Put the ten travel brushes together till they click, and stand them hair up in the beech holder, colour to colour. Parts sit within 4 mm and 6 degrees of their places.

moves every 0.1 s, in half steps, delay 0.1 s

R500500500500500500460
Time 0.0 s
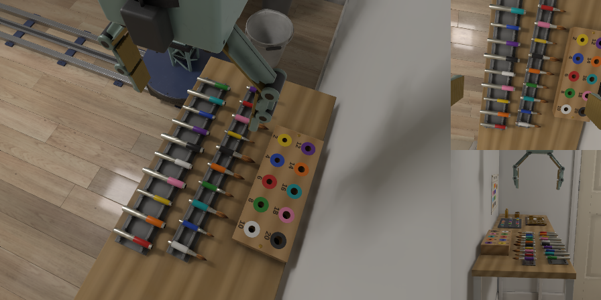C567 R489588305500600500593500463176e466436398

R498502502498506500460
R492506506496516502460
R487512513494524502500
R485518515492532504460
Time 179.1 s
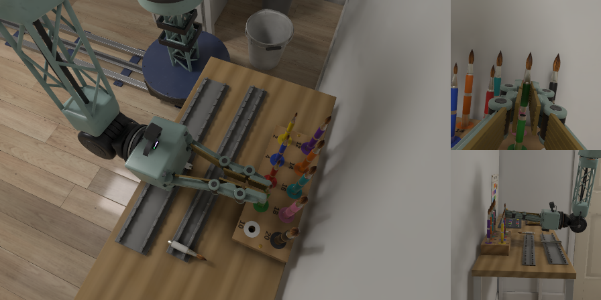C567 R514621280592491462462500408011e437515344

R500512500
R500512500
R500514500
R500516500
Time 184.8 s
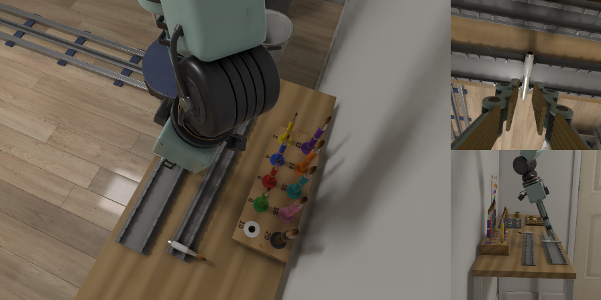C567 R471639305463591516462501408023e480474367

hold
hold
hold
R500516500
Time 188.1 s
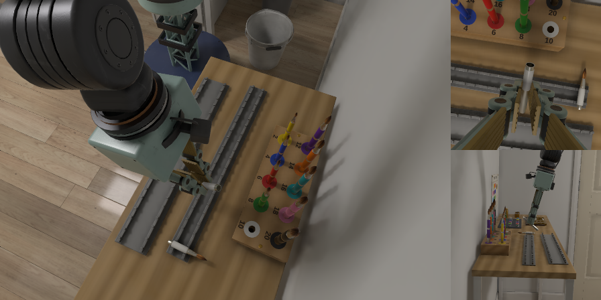C567 R488627284525596490462500408012e457460373

R550490455484500459500
R548490457482500459500
R546494459482500459500
R544498463482500457500
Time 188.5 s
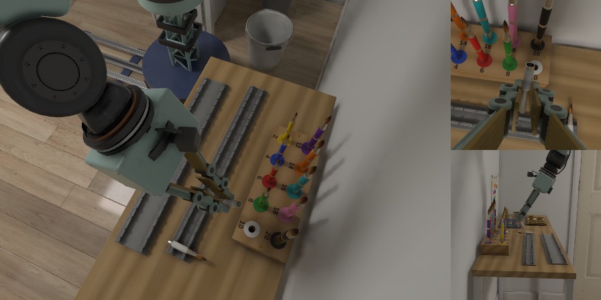C567 R498625275549585480462501408012e451464369

R538500468482502457500
R535504474482502457500
R525508481482500457500
R517514485482500457500
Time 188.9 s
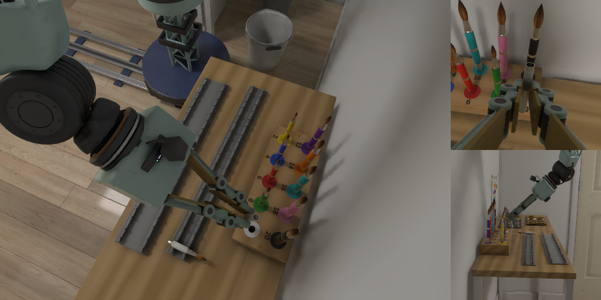C567 R507625269569566471461500408012e446473362

R510516491484500463500
R504516496489500475500
R500512498495500484500
hold
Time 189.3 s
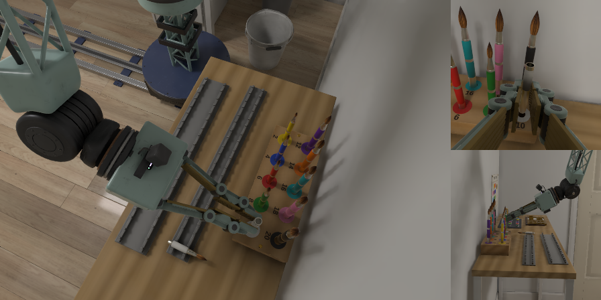C567 R509628266582545466462500408012e440487355

hold
R500502502
R500508502
R500514500
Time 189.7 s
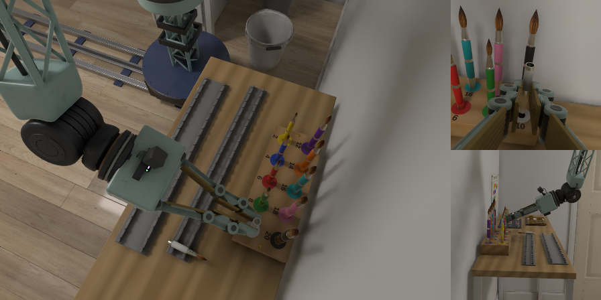C567 R509628266584542465462500408012e439490353

R500522500
R500530500
R500534500498502500500
R500534500
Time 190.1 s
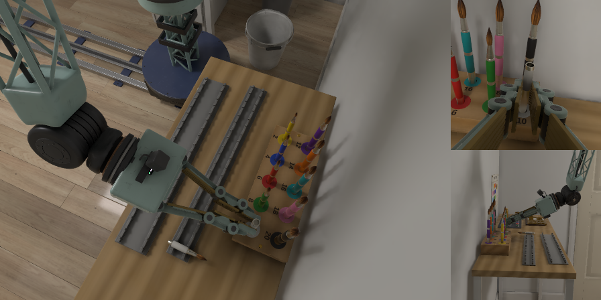C567 R509633266584542465462500408012e439493352

R500530500
R500524500
R500516500
R500510500
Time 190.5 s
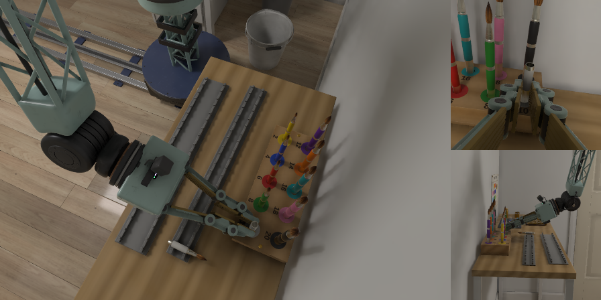C567 R509639266584542465461500408012e439498349

R500504500500500502500
hold
hold
R500502500500500500512
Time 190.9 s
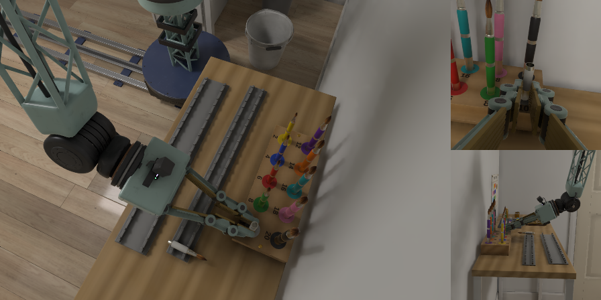C567 R509640266583542465461500408012e439499349

hold
hold
hold
hold
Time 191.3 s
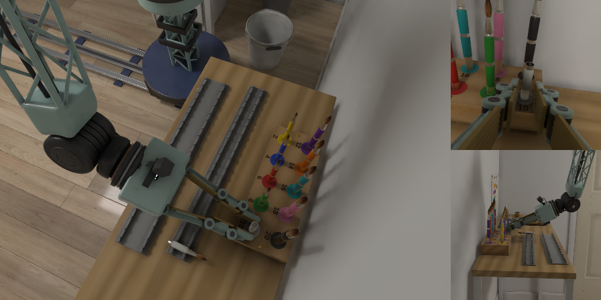C567 R509640266583542465461500408024e439499349

hold
R492500504502500506500
R476496509507500514500
R461490512511500523500
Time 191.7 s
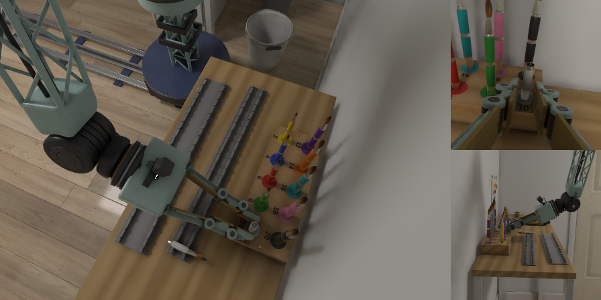C567 R509640267583543465461500408024e439498350

R449486511514500531500
R444484507516500537500
R442484499516500541500
R443484489516500541493
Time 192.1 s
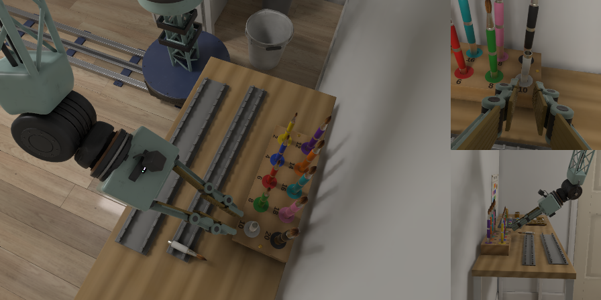C567 R499638269573561469461500408024e439485356

R449484485516502539500
R453488481516502537500
R459490476514502535500
R463492474514502533500
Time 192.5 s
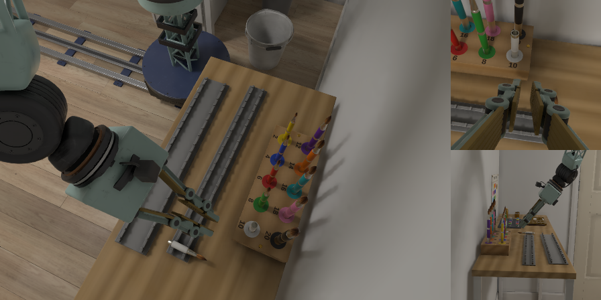C567 R488635267555581477460501408017e442476361

R466498472514502533500
R468502470514500535500
R472508469514500537500
R476514471514502539500
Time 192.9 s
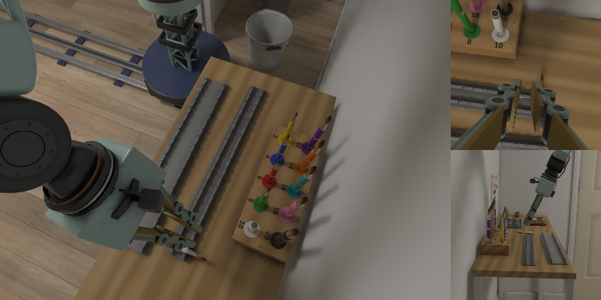C567 R481634261535592486460501408017e447477360

R485518475512502537500
R491522482510502532500
R495520490505502522500
R500512496503502512500
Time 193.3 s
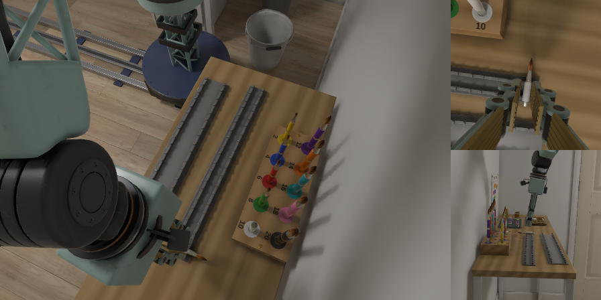C567 R477637256513599495459501409017e456486356

hold
hold
hold
R500518500
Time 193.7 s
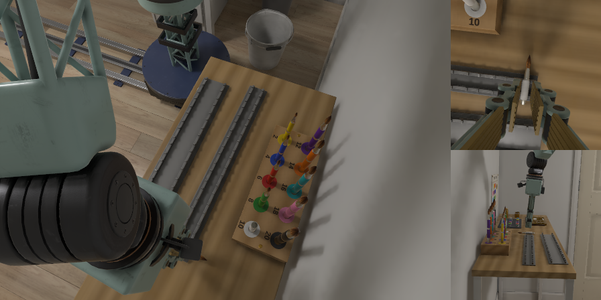C567 R477639255508600497459500409017e458488355

R500534502
R500542500
R500534500
R500522500
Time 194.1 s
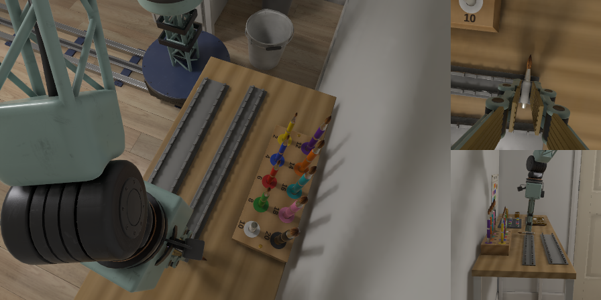C567 R477645256508600497459500409017e459492353

R500514500
R500506500
hold
R500504500500498500492
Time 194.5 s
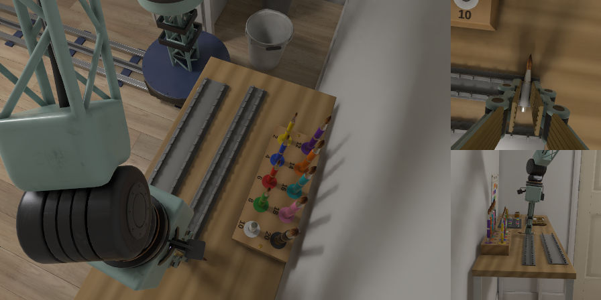C567 R477648255508600497459500409017e459493353

R500504500500498500492
R500504500500500500492
R500502500500502500486
hold
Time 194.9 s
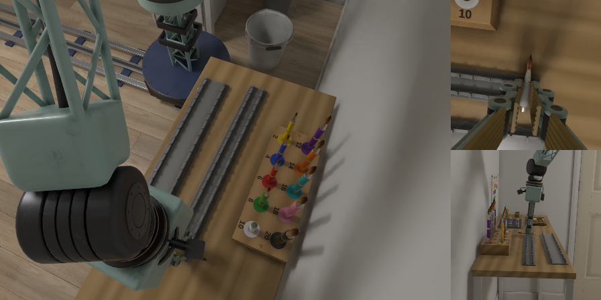C567 R477648255508600497459500409012e459493353

hold
R500500500
R500488502498498496500
R500474506495498490500
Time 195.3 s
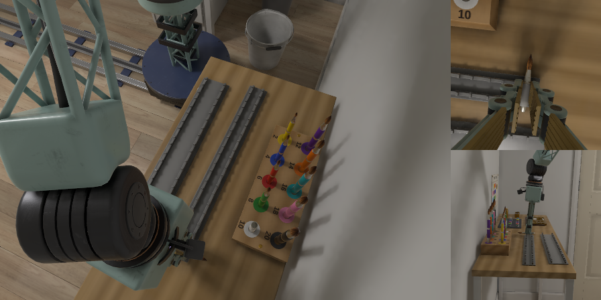C567 R477648255508600496459500409011e459493353

R501456514491500478500
R503448520486500469500
R503448524486500463500
R505452526486498461500
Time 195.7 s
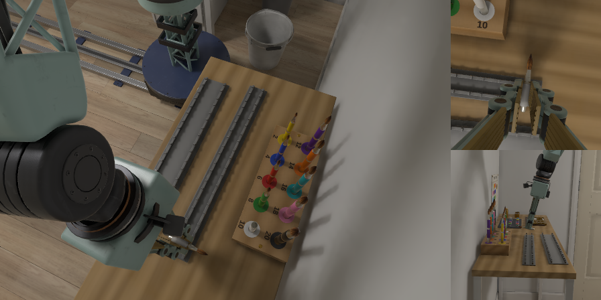C567 R477639259523597488459498409011e453483357

R510456528488498461500
R514458527488498463500
R519460525488498463500
R523460523486498461500
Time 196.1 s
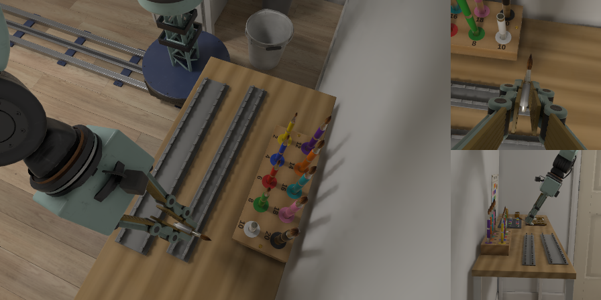C567 R480630264546586478459499409011e442472363

R529462520484498459500
R535466518484498457500
R539468514484498457500
R542470508484496457500
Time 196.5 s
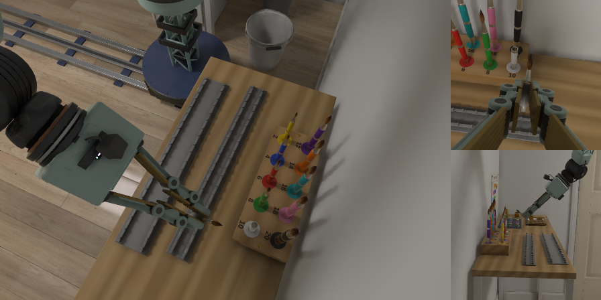C567 R486623269566569470459499409011e435469365

R544476504484496457500
R546482499484498457500
R548484495482498457500
R548490493482498457500
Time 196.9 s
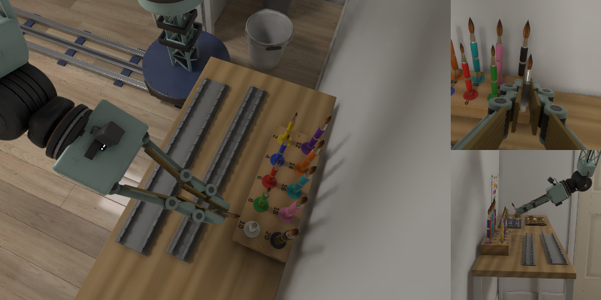C567 R496618270582545464460500408011e431477360

R546496491482498457500
R543500490481500455500
R537506488482500457500
R530512490482500457500
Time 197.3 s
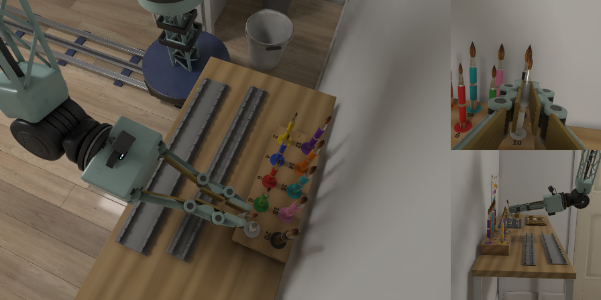C567 R505617268591516462461500408011e431494352

R520514493484500463500
R512516495488500473500
R506512500493500484500
hold
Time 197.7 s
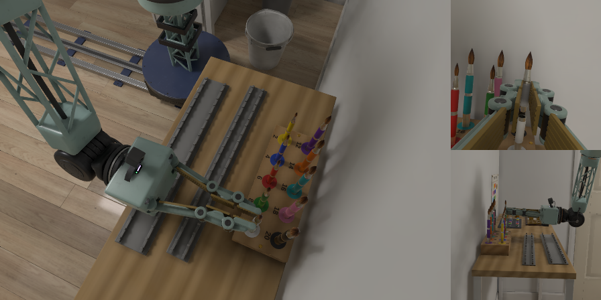C567 R509620267592493462462499407011e433515344

R500502500500502498500
hold
hold
R500502500
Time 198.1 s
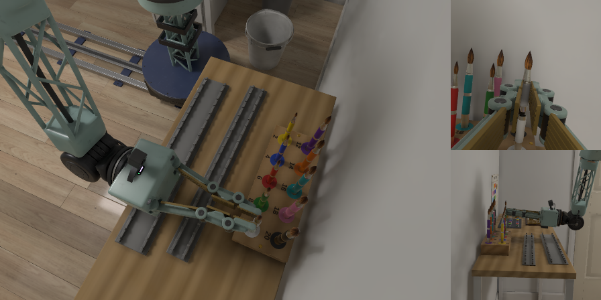C567 R509620267592491461461500408011e434518343

R500506500
R498510500
R498512500
R500514500
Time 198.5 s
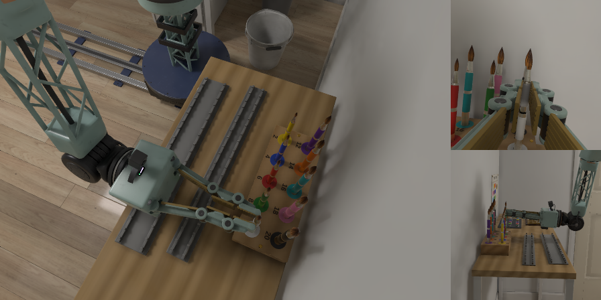C567 R509622267592491462461500408011e433519343

R502514500
R500514500
R500514500
R500514500
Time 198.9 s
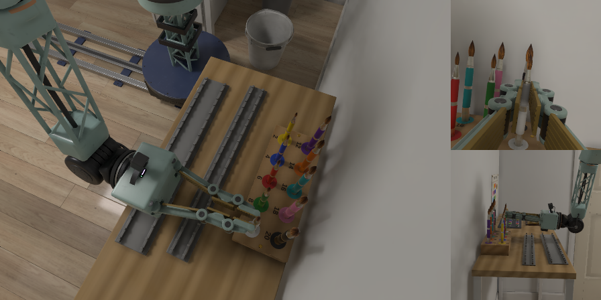C567 R509624267592491462461500408011e433522342

hold
hold
R500506500
R500502500
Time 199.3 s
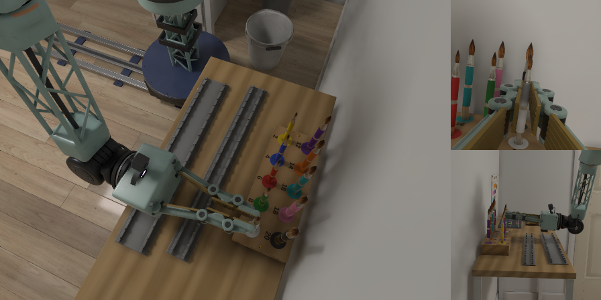C567 R509625267592491462461499408011e433523342

R500498500
R500494500
R500492500
R500494500
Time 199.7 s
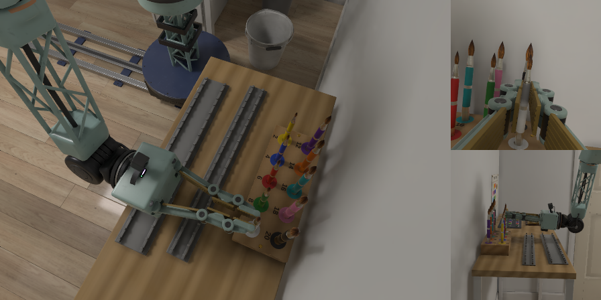C567 R509624267592491461461500408011e434522342

hold
hold
hold
R500504500
R500510500500500500512
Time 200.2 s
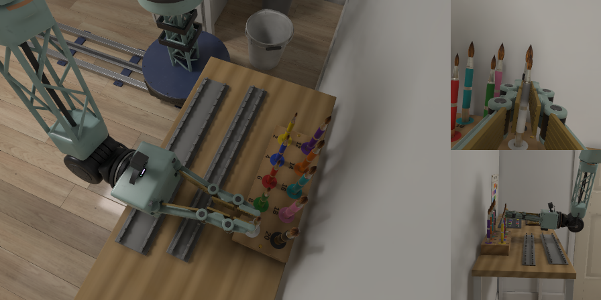C567 R509624267592491462461500408011e433521342

hold
hold
hold
R496500502
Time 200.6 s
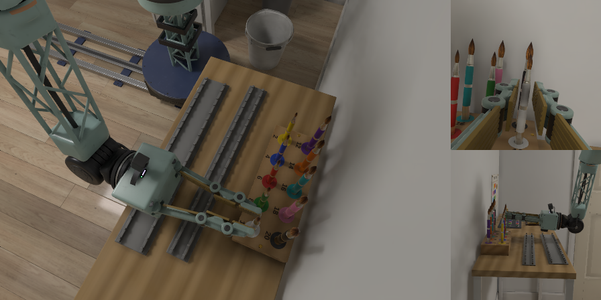C567 R509625267592491462461500408024e433522342

R478498509
R457494518502500504500
R431484528507500514500
R416468535511498525540
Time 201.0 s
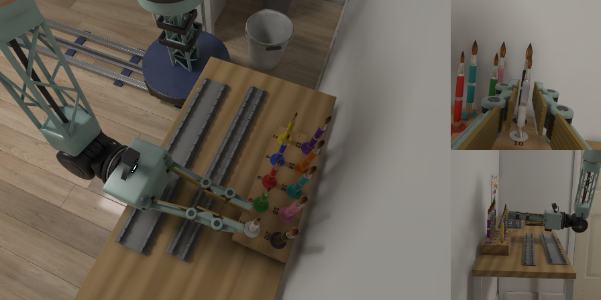C567 R503624269592494461461500408024e430520343

R408456539514498531540
R410448537514496533540
R420446533514496533540
R431450528514496531539
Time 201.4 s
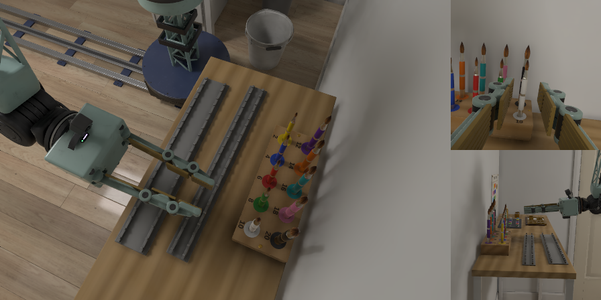C567 R484615277591515460460500408048e417496352

R451460521509496526500
R469474514507496516500
R484488505504498508500
hold
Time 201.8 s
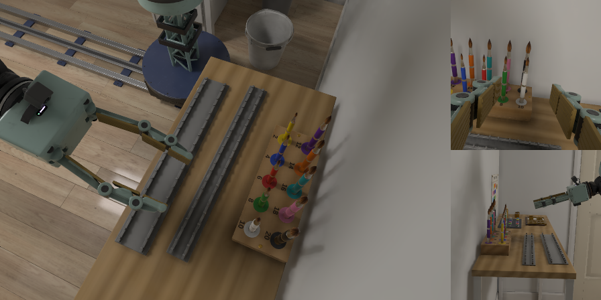C567 R475608281588530463461500408080e412477363

hold
hold
hold
hold
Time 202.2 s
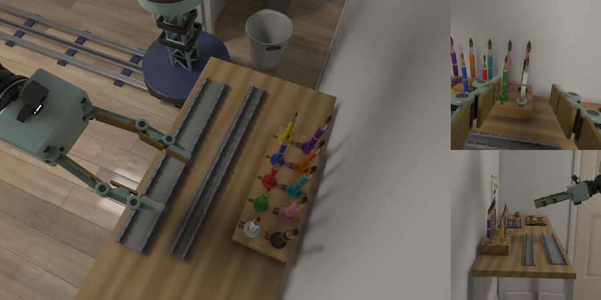C567 R475608281588531463461500408080e412476364

hold
hold
hold
hold
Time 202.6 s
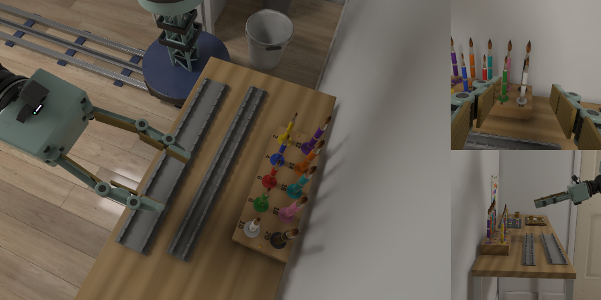C567 R475608281588531463461500408080e412476364

hold
